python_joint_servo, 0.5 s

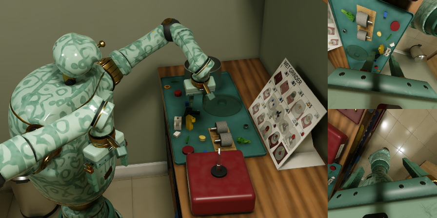R joints 161 55 -121 132 163 -105 116, 312 -229 327, 1 0 -100, -29 -96 -1, 110. L joints 129 53 -115 113 151 -129 40, 411 315 238, -15 29 -94, -87 -49 -1, 40. Torso joints 320. Base. Camera 767 -914 1091, -31 76 -57, 94 34 -6
right.servo_j([2.811, 0.964, -2.112, 2.301, 2.845, -1.840, 2.029])
right.gripper.move(0.110)
left.servo_j([2.249, 0.917, -2.005, 1.967, 2.639, -2.252, 0.706])
left.gripper.move(0.040)
torso.move(0.320)
base.move(0.000, 0.000, 0.000)

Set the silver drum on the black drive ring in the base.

right.servo_j([2.818, 0.962, -2.111, 2.298, 2.853, -1.846, 2.030])
left.servo_j([2.478, 1.300, -2.216, 1.996, 2.731, -2.342, 1.151])
left.gripper.move(0.036)
torso.move(0.318)
base.move(0.000, 0.000, -0.001)
